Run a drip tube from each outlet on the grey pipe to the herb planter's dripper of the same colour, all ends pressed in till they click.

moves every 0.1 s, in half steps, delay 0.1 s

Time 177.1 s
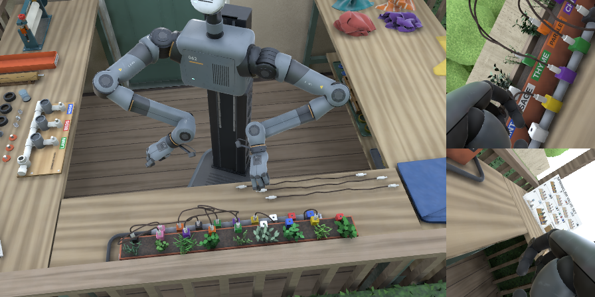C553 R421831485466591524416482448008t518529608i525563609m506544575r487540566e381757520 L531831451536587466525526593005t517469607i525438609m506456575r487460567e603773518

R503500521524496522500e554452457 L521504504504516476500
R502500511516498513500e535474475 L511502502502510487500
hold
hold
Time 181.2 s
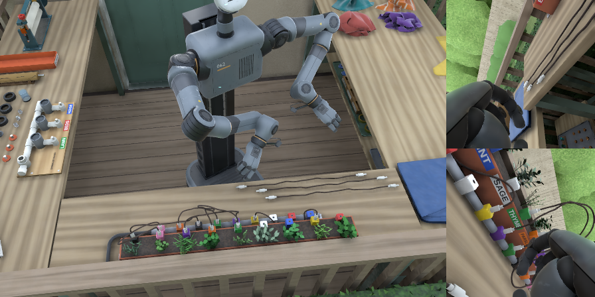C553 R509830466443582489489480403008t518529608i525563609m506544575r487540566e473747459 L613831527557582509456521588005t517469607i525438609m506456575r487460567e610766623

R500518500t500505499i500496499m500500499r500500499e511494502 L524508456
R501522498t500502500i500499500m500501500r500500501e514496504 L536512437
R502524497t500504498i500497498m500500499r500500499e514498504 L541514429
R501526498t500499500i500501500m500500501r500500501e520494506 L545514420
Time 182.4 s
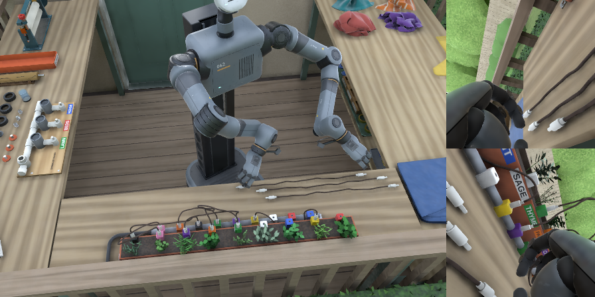C553 R510843465443582489490480403005t517531608i525562608m506544575r487540567e483746463 L639841484556582510456520587006t517469607i525438609m506456575r487460567e611789590

R500512500 L511536483
R499510502 L503524495
hold
R500502500498500499500
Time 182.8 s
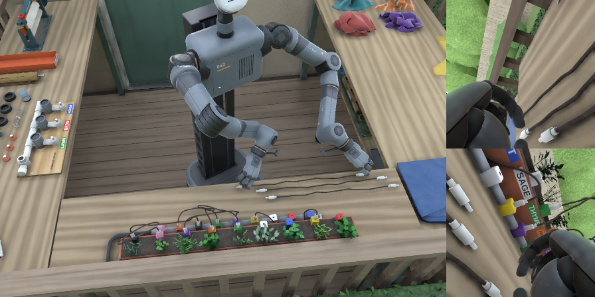C553 R510845466443582489490480403005t517531608i525562608m506544575r487540567e484747464 L641846480557582510456521587006t517469607i525438609m506456575r487460567e609793585

hold
hold
R499516502 L498514496500504500500
R499528502 L495526492500508500500
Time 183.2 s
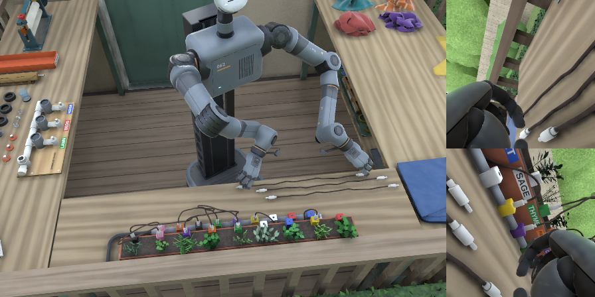C553 R510846465444582488490479403005t517531608i525562608m506544575r487540567e484747464 L641846480557582509456521587006t517469607i525438609m506456575r487460567e609793585

R499534502 L494532494500510500500
R501534503 L496532495500512500500
R501530503 L497528498500512500500
R500526500 L498524499500510500500
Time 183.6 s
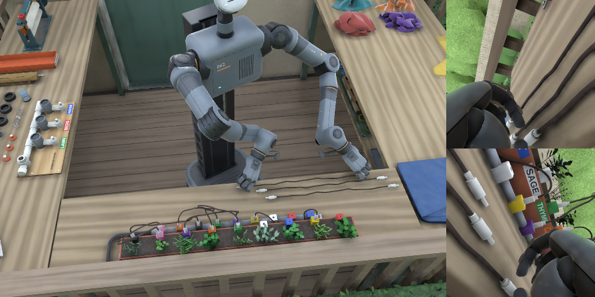C553 R510852466443582488490479403005t517531608i525562608m506544575r487540567e486752464 L640853478557582505463520591006t517469607i525438609m506456575r487460567e608794585

R500520500 L499520502500510500500
R500516500 L499516502500510500500
L501508503500506500500
hold
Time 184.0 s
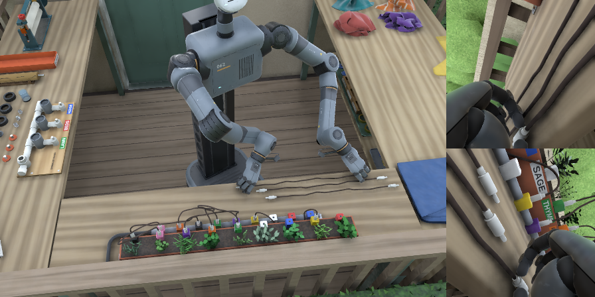C553 R510856466444582488490479403005t517531607i525562608m506544575r487540567e487755465 L639856478558582501470521593005t517469607i525438609m506456575r487460567e608794586

R498504499 L500504500
Lt500500501
Rt501502500i500498500 L501504498t500497501i500503500
R496504499t500505500i499496500 L503504499t500495501i499505500
R494504498
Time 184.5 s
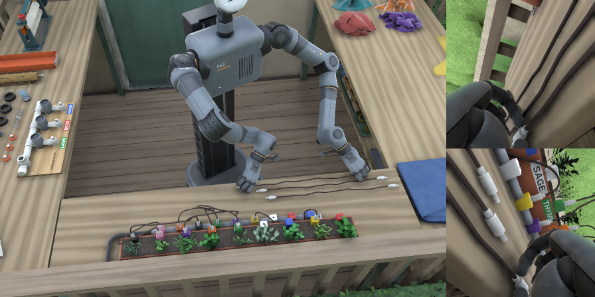C553 R510856466444582488490479403004t517532607i525561609m506544575r487540567e487755465 L640856478558582501470520593003t517467608i525440609m506456575r487460567e608794586

Ri500496500 L503504499t501501500i500501500
Rt501501499i500497498m500500499r500500499 L503504499t501497498i500504498m500500499r500500499
Rt502506497i500493496m500500497r500500497 Lt502493495i500508495m500500497r500500497
Rt502510494i499490493 Lt502489494i499511493
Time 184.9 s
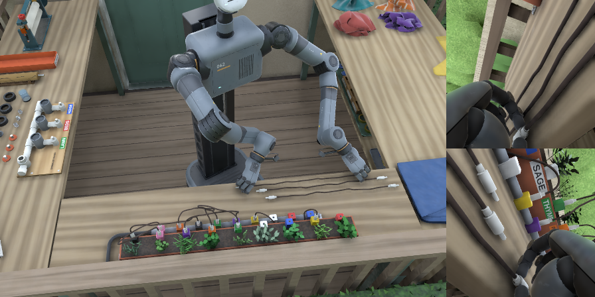C553 R509856466444582488490479403000t517534607i525558609m506544575r487540566e486755465 L640856478558582501470520593000t517466607i525442609m506456574r487460566e608794586

Rt501506497i499494496m500500497r500500497 L502502501t501492496i499509495m500500497r500500497
R500500500t501502499i500496498m500500497r500500497 Lt501494498i499506497m500500497r500500497
R500498500m500500497r500500497 L500498500t502496499i500505498m500500497r500500497
R498496499m500500497r500500497 L500496500t502496499m500500497r500500497
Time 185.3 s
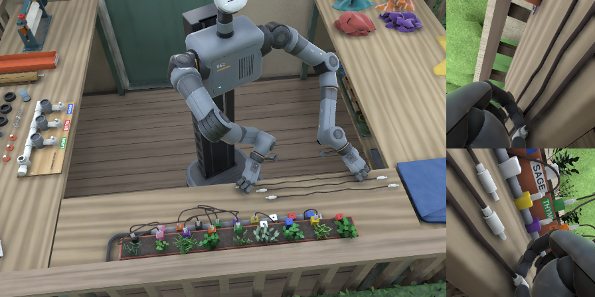C553 R509856466444582488490479403000t517535606i525558608m506544571r487540562e486755465 L640856478558582501470520593000t516465606i525442609m506456570r487460562e608794586

R498494499t501504499i500495498m500500497r500500497 L500492500m500500497r500500497
R499490502 L500490500m500500497
R499490502m500500497r500501497 L500488500m500500497r500499498
R500490500 L500490500
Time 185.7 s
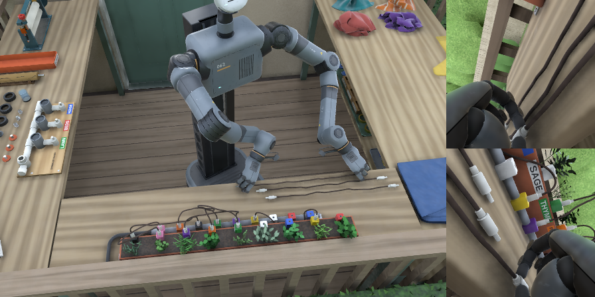C553 R509854466444582488490479403000t517535607i525558609m506544567r487541559e486754464 L640854478558582501470520593000t517465607i525442609m506456567r487460559e608793587

Rt501505499m500500497 L501494498m500500497r500499498
Rr500501499
hold
Lm500499500r500499499
hold
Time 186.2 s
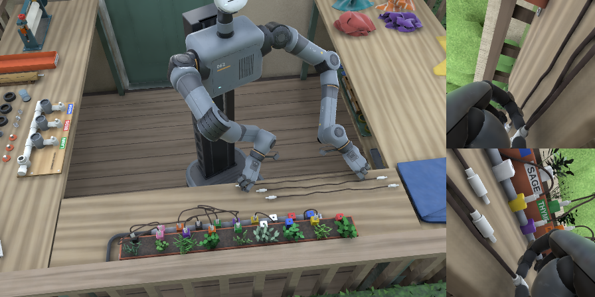C553 R509852466444582488490479403000t517535607i525558609m506544564r486542557e485753464 L640853478558582501470520593000t517465607i525442609m506455564r486458556e609793587

hold
R497502501
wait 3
R498500499 L502500501
R498488499t501507497i499493496m500501499e498482499 L502488501t501493498i499507496
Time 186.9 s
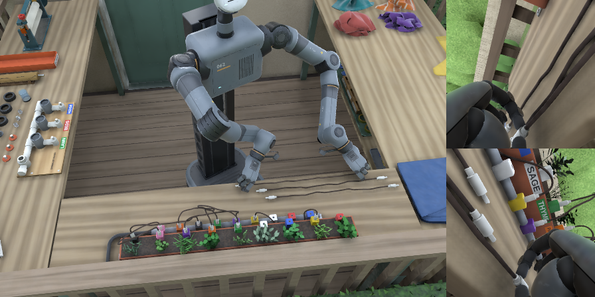C553 R509852466444582488490479403000t517535607i525558609m506544564r486542557e485752464 L640853478558582501470520593000t517465607i525442609m506455564r486457556e609793587

R500474500499502497500i499492495r500501500e498474496 L500472500498500503500t501493497
R500464500494506487500t502509496i499490494 L499460497491494513500t501491496i499510494e515480510
R500458500492510476500t502511495i499488493 L499456497486488522500t502489495i499511493
R504448493489514469500t502507497i499492495 L498442492481484526500t503488494i499513492
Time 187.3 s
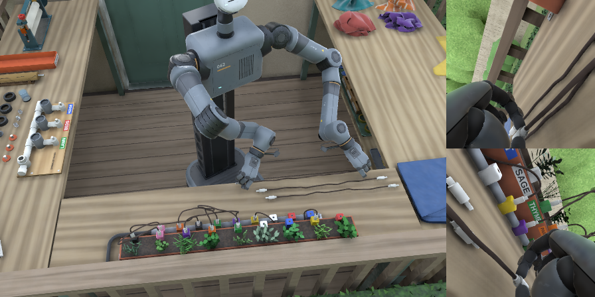C553 R510846466449585488486477404000t516535607i525558609m506545563r486543557e484748463 L640846478552585499466522591000t516465606i525442609m506455564r486457556e610790588

R508448488487514468500 L490442486480482527500t503492497i499509495m500500499
R517446485487514468500 L485440479480482527500t503493498i499508496
R525448480487514468500 L481446471480484527500
R532454473487514468500 L478450464480484527500i499508495
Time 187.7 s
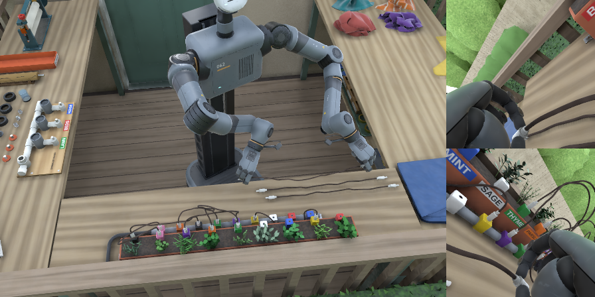C553 R513834463469594484470475408000t516535607i525558609m506545563r486543557e475739461 L637833474535593491450527582000t516465607i525442609m506455563r486457556e612788589

R535460468489514469500e479474499 L473456461480484527500e499502476
R539468466489514469500e484478499 L469462456480484527500
R542474465487514468500 L468468453480484527500
R546478463486514467500t503508497i499491495 L466474449480484527500
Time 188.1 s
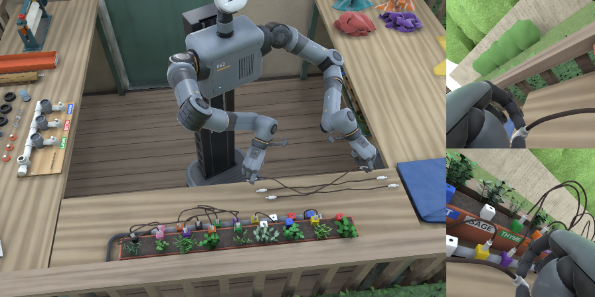C553 R521826456490597478454476414000t516535607i525558609m506545563r486543557e471734460 L631824465517596479435527571000t516464607i525442609m506455563r486457556e611789584

R548484462487514468500t503507497i500492495 L466476449480484527500
R549488465489512466500t503508497i499491494e479548489 L463476450480484527500
R547488464487512468500t503510496i499489493e463588483 L465478451480484527500t502492496i499509494
R544490462487514468500t503512495i499488492e464602489 L463480450480484527500t502493497i499508495e486512477
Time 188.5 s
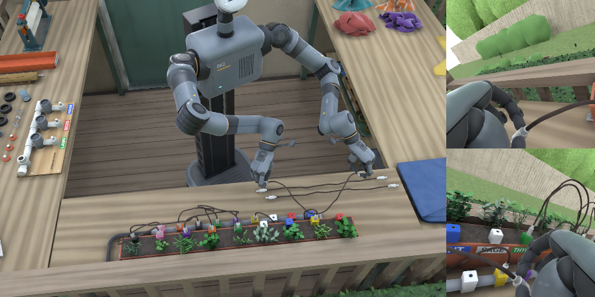C553 R533822448511595469441481422000t517535607i525558609m506545563r486543557e468738459 L623818454500594466422521559000t516464607i525442609m506455563r486457556e607794576

R544490462487514468500t503514494i499486491e475598498 L463480450480484527500i499509494e477518459
R550496463486514467500t504515492i499484489e488598507 L465480448480484527500t503491496i499511493
R552504465487514465500t505517491i499483488e496596514 L465480448480484527500t503489495i499513492
R548518470487512465500e501604524 L463484450480484527500t504487494i499514491
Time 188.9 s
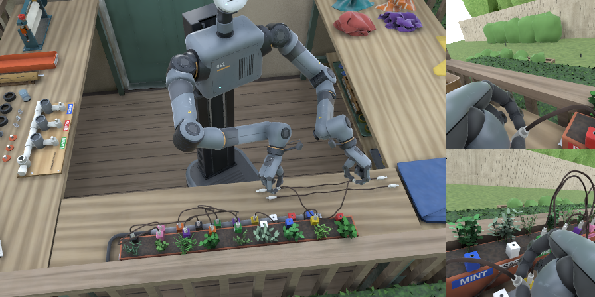C553 R544819439528587459429490431000t516536607i525558609m506545563r486543557e463760458 L614814442486586452412512546000t516464607i525442609m506455563r486457556e602798566

R544532476486512467500e505614537 L463490450480484527500t504485492i499516489
R535548487486512467500e504624553 L465502451480484527500t505483491i499517488
R525556498486512467500e497628570 L467512455480484527500
R516556505486512467500e493626584 L474522464480484527500t505482491i499518488
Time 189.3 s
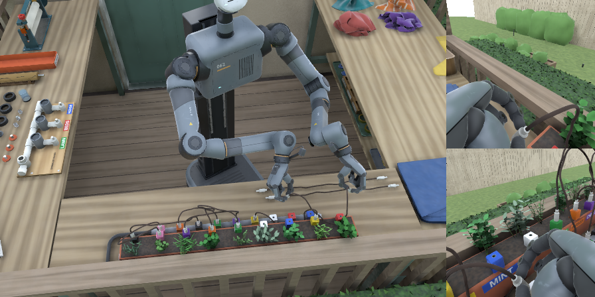C553 R552826433543574448421503439000t516536607i525558609m506545563r486543557e464783466 L606812431476574437406498534000t516464607i525442609m506455563r486457556e595801558

R510550511487512465500e493618598 L481532474478484526500t505484492i499517489
R506544513487512465500e496608612 L489538483478484526500t505483491i499519487
R502536511487512468500e503588616 L495536492481484526500t504487493i499516490
R501530510491508480500e505554584 L498528496489490517500t503491496i499511493r500499499
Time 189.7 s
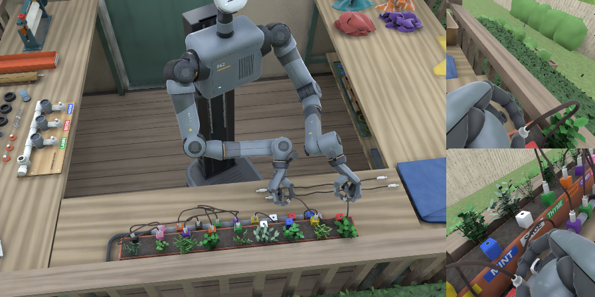C553 R554835434553557437417517446000t516536607i525558609m506545563r486543557e463808486 L603818425471558424404484524000t516464607i525442610m506455563r486457556e586806555

R500522507e503524540 L499522497496496507500t503493497i499510494r500499500
R502512504497500498500t505515493i499484489e501508513 L499512497
Rt504510495i499488491m500500499r500500499
Rt503506497i499491494
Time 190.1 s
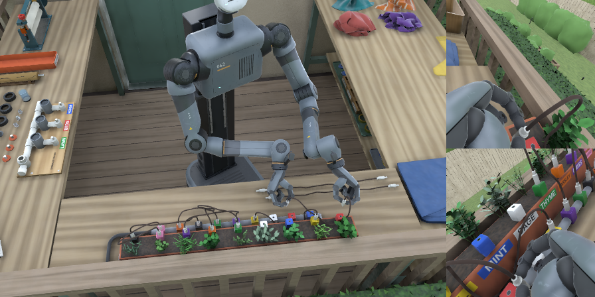C553 R553839434554552434417520448000t516536607i525558609m506545563r486543557e464816498 L603821424470554421405479522000t516464607i525442610m506455563r486456556e583809555

hold
hold
Rm500500501
hold
R501500498
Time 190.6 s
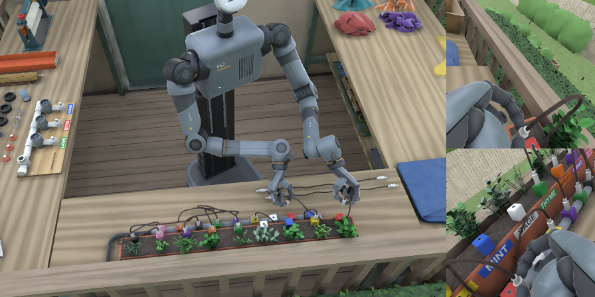C553 R554839435554552434417521448000t517535607i525558609m506545563r486543556e464816498 L603821424470554421405479522000t516464607i525442610m506455563r486456556e583809556

hold
R502502501
hold
hold
R504502491 L497502491
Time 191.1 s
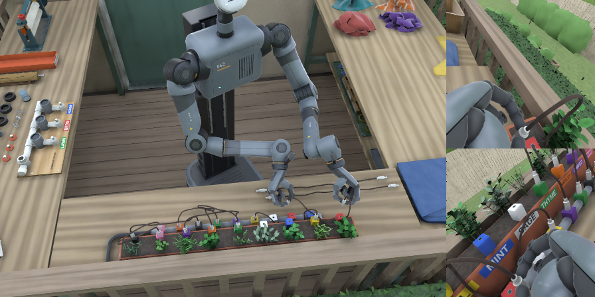C553 R554839435554552434417521448000t517535607i525558609m506545563r486543556e464816498 L603821424470554421405479522000t516464607i525442610m506455563r486456556e583809556

R509504479 L494502480
R512504474498500499500 L491502473
R512504474e514496500 L491504473501500503500
R512504474e516496501 L493502474
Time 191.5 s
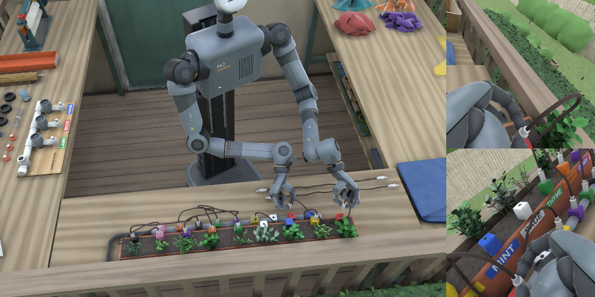C553 R556839430554551433417520448000t517535607i525558609m506545563r486543556e466815496 L601821420470554421405479522000t516464607i525442610m506455563r486456556e582807552

R511506479e514496500 L494502477
R509508482498500499500e512498503 L493506481
R506512487e509500508 L494512487501500503500
R503510492e505502508
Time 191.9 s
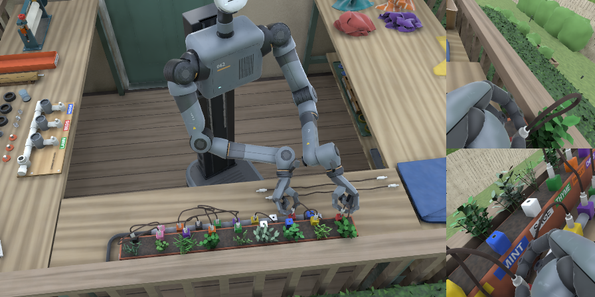C553 R558840426555550433417520448000t517535607i525558609m506545563r486543556e470814497 L600822415470554421405478522000t516464607i525442610m506455563r486456556e581805547

L499504497
hold
hold
R502504501
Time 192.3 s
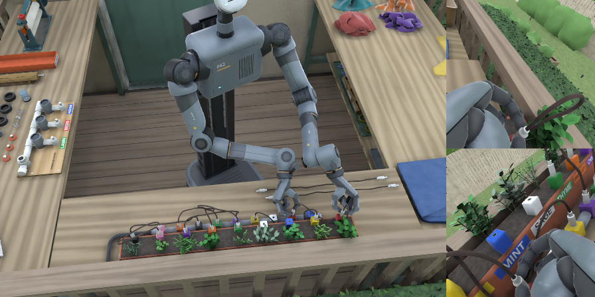C553 R558841425555550433417521448000t517535607i525558609m506545563r486543556e471814498 L600823415469553421405477522000t516464607i525442610m506455563r486456556e580805546

R502506501 L502504501
R502506501 L502506501
R499506502 L502506501
R499508502e501504510 L500508500
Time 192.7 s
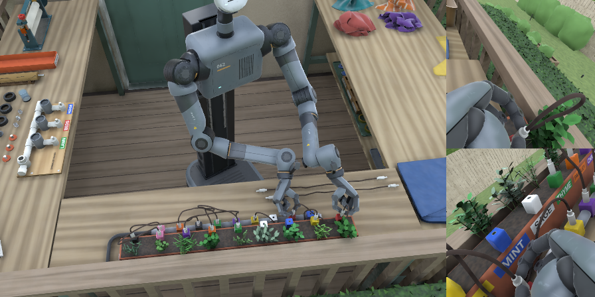C553 R559842425555550433417521448000t517535607i525558609m506545563r486543556e471814498 L600823415469553421405477522000t516464607i525442610m506455563r486456556e580805547

R500512500e501504513 L500512500
R500518500e503506514 L499516502
R500518500t503508498i499490494r500500501e503506514 L502520501
R500512500t503507498i499491494e501504510 L500514500
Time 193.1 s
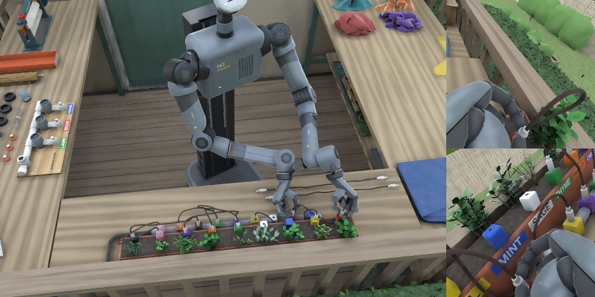C553 R558844425555550433417521448000t517535607i525558609m506545563r486543556e471815500 L600825415469553421405477522000t516465607i525443610m506455563r486456556e580805547

R499506502 L500506500
hold
hold
Rt502505498i499493495 Lt503494498i500507496
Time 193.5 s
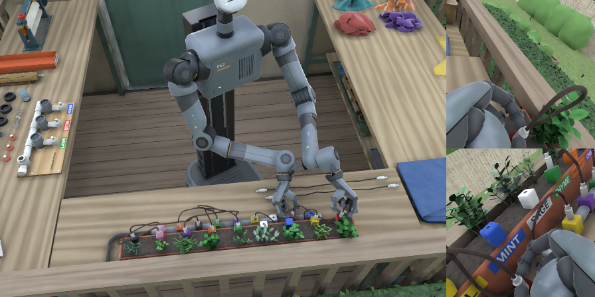C553 R558845426555550433417520448000t517535607i525558609m506545563r486543557e472816501 L600827415469553421405477522000t516465607i525443610m506455563r486456556e580806547

R500504500t501502500i500498499 L500504500t501498499i500503498
Rt500499500i500501500 Lt500501500i500499500
R500504500501500498500t500498500i500501500 Lt500501500
R501500498504500498500t500497500i500502500 L500500500501500503500t500502500i500498500
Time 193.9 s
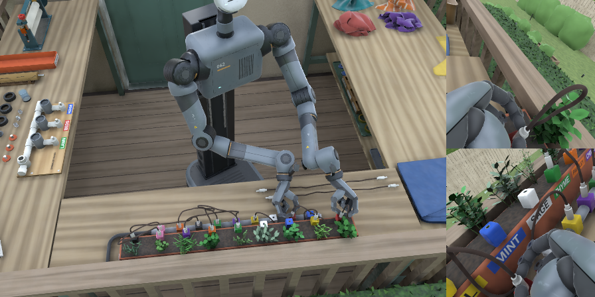C553 R558845426555550433417521448001t517534607i525559609m506545563r486543557e472816501 L600827415469553421405477522001t516466607i525442610m506455563r486456556e579806547

R501492498508500495500t500497500i500502500 L501494498501500506500t500503500i500497500
R501482498512498493500t500497500i500504500 L501484498503500509500t500505500i500494500m500500502r500501502
R500480500515498491500i500503500 L501480498505500510500t501505500i501496499m500500506r500502505
R498486499512500493500m500499505r500498504 L500486500505500508500t501503500r500503506
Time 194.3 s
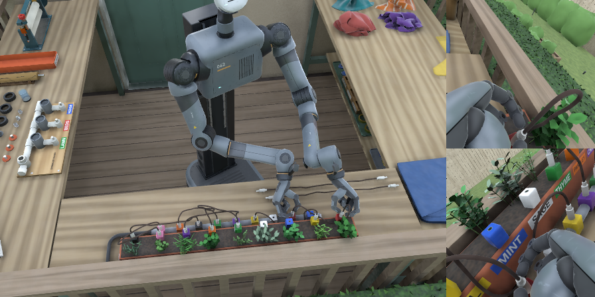C553 R559843425558552437419528449006t517531607i525562609m506545563r486543557e471816502 L600824415466553422406472521007t516470607i525437610m506455564r486457557e580805546

Rt500499500m500498507r500497506 Lt501500500m500500506r500502507
Rm500499508r500498507 L500502500m500500505r500501505
Rm500500506r500499505 Lm500501505r500500504
Rm500501504r500500504 Li500501500m500501504
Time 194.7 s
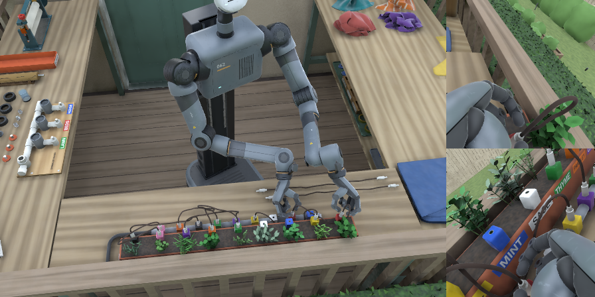C553 R558841425559553439419531450007t517530607i525563609m506543571r487540563e471816502 L600823415465553423407469521009t517471607i525436609m506455572r487460565e581804545

Rm500500503
hold
Rm500500501r500500501 L497502501
hold
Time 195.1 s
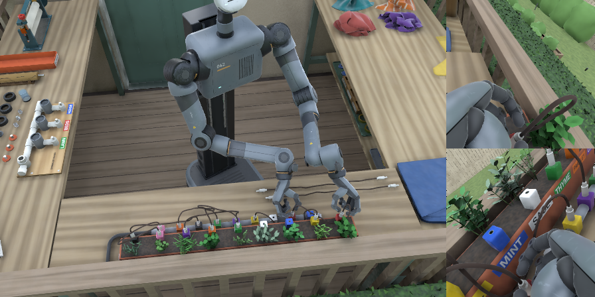C553 R558841425558553439419531450007t517530607i525563609m506543575r487540566e471816502 L600823415465553423407469521008t517471607i525437609m506456575r487460566e581804545

hold
hold
Rt500503500i499496500 L500498500t500498500i500503500
R499500502t500504500i499495500 L500496500t500496500i500505500
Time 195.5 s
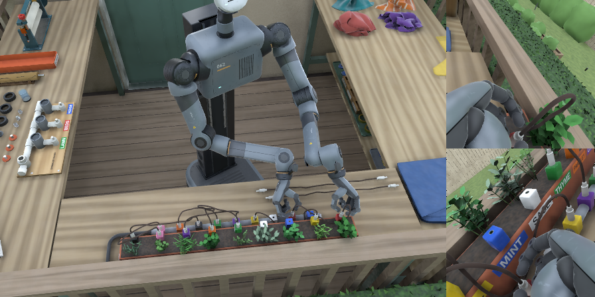C553 R558841425558553439419531450007t517530607i525563609m506544575r487540567e471816502 L600823415465553423407469521008t517471607i525437609m506456575r487460566e581804545

Rt500504500i499495499 L500498500
R498504499t500503500i499495499 L500504500t500497500i500505500
Ri499495500 Lt500498500i500505500
Rt500502500 Lt500498500i500505500
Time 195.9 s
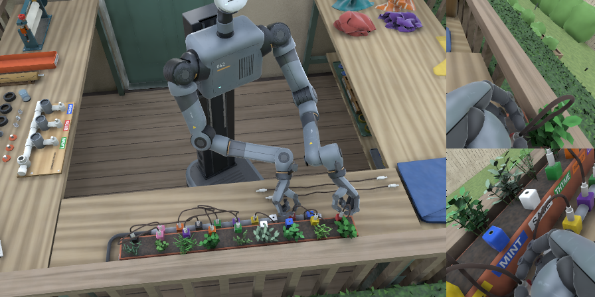C553 R558842425558553439419531450000t517534607i525557609m506544575r487540567e471816502 L600823415465553423407469521001t517467607i525443609m506456575r487460566e581804545

Rt501500500i500500501 Lt500497500i500505500
Rt501504498i500496497m500500499r500500499 L500504500t500499499i500502498
R499508502t502510495i500491493m500500497r500500497 L500508500t501492496i499508495m500500498r500500498
R499512502t502514493i499487491 L500514500t502486493i499513491m500500497r500500497
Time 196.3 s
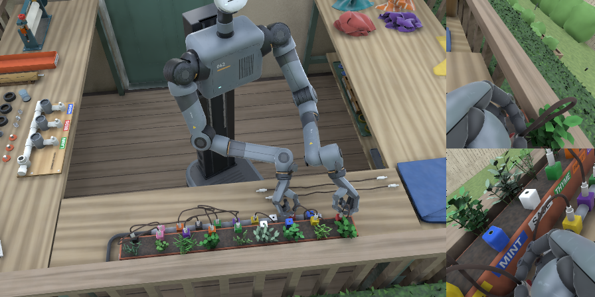C553 R558842425559553439419531450000t517535607i525554609m506544574r487540566e471816502 L600823415465553423407469521000t517466607i525446609m506456575r487460566e581804545

R497520501t502515493i499486491m500500497r500500497 L502520501t502484493i499514491
R497528501m500500497r500500497 L503528502m500500497r500500497
R494540501m500500497r500500497 L505538503m500500497r500500497
R493546503m500500497r500500497 L507546504m500500497
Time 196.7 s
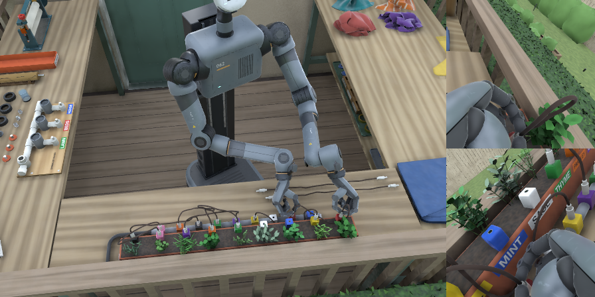C553 R558842425559552438420531449000t517535607i524553608m506544570r487540562e471816502 L600824414465552422407470521000t517465607i524448608m506456571r487459563e580804545

R493548503 L507548504m500500497r500500497
Rt503516492i499487492m500500497r500501497
Lm500500497r500499497
hold
R504508493500500500500m500500497r500501498 L504510493502500501500m500500497r500499498
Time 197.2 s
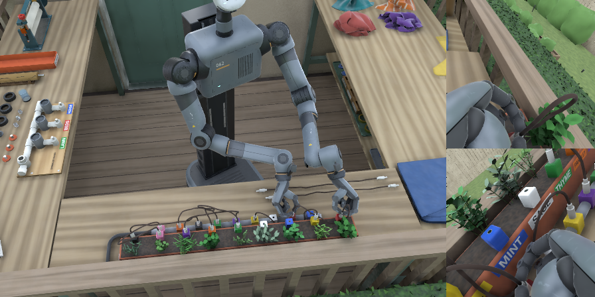C553 R558843425560551438420531449000t516535608i524552608m506544566r487541558e471816502 L600824414465552422407470522000t516465607i524448608m506456567r487459559e580804545

hold
hold
Lm500499499r500499499
hold
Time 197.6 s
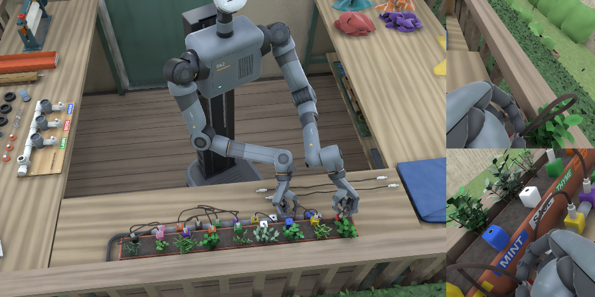C553 R558842425560551438420532449000t516535607i524552608m506544564r487542556e471817502 L600824414464552422407469522000t516465608i524448608m506456564r487458557e580804545

R502508497t503512494i499490494m500501500r500501500 L502510497t503488494i499510495
R502506497t503510496i499492496 L502506497t503490495i499508496
R502502497t503508497i500494497 L502504497t503492496i500506497
R502500497t503507497i500495498 L502502497t503493497i500505498
R502498497t503506498i500496498 L502500497t503494497
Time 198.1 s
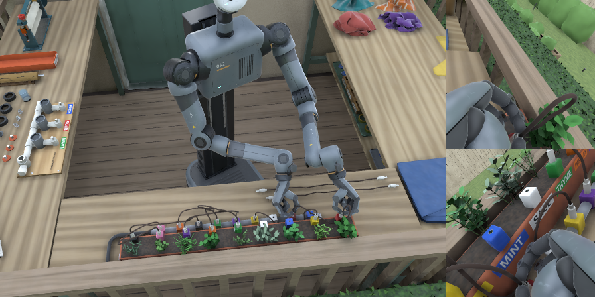C553 R558842425560551438420532449000t515535608i524552608m506545564r486543556e471816502 L600824414464552422407469522000t515466608i524448608m506455563r486457556e580804545

R502496497t503505498 L501496496498500499500t503494498i500504499
R502496497i500496498 L501496496t503495498
R502496497i500497499m500500501r500499501 Lm500500501r500500501
R502496497500500500500t502504499 Li500503498r500500502
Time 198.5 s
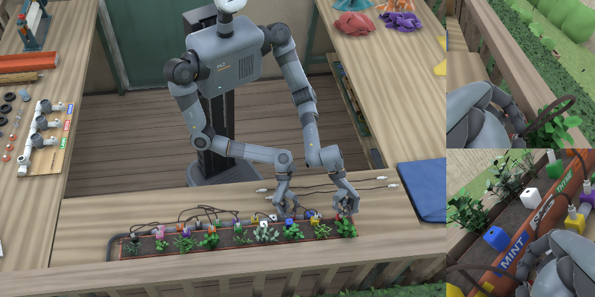C553 R558842425560551438420531449000t515535608i524553608m506545564r486543556e471816502 L600823414465552422407470522000t515466608i524448609m506455563r486457556e580804545

Rm500500502r500499502 Lm500500502r500501502
hold
Rt502503499i500499499m500499502r500500502 L501498498t502496499i500501499m500501502r500501502
R498500499t502499499i500504500m500499505r500499504 Lt502500499i500496500m500501505r500501504
R497500501t502495500i501509500m500500506r500498507 L503498499t502503500i501491501m500500506r500502506
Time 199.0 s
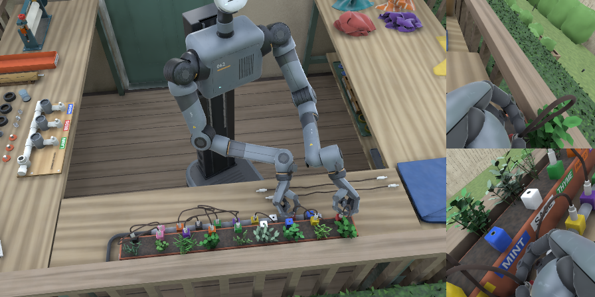C553 R559841424560551438420531449000t515535608i524553609m506545566r487542559e471816502 L600823414465552422407470522000t515466608i524448608m506455566r487458559e580804545

R496500502t501494500i501510500m500500506r500498507 L503498502t502505500i501489501m500500506r500501507
R496500507t501495500m500500505 L508502510m500500505
R492498512t500497500r500500502 L509502515
R488496514t500499500m500500502 L509502523m500500502
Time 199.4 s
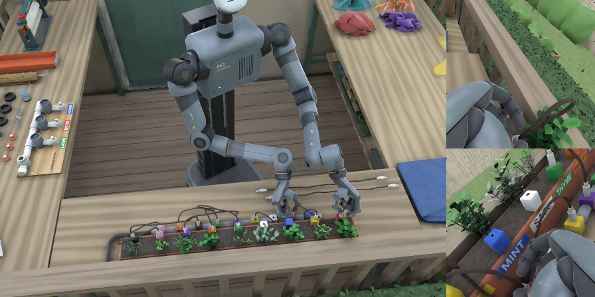C553 R558841425559551438420531449007t517530608i525563609m506544573r487540566e470817503 L601823414465552422407470522007t517470608i525437609m506456573r487460566e580805546

R488496514 L509502530
R487498516 L509504537
R487498516 L509506544
R488496518503496507500 L506508549504504493500e517512547
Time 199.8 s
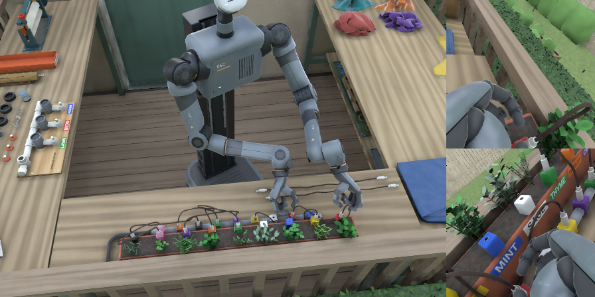C553 R555840428560551438420531449008t517529608i525563609m506544575r487540567e467818504 L603823421465552422407470522009t517471608i525436609m506456575r487460567e582807551

R489496521505490518500 L504510555511510483500e528504549
R489494524507486526500 L503512562516514475500
R491496525509486530500 L502512563517516473500
R490496527508486532500 L503512562519518474500
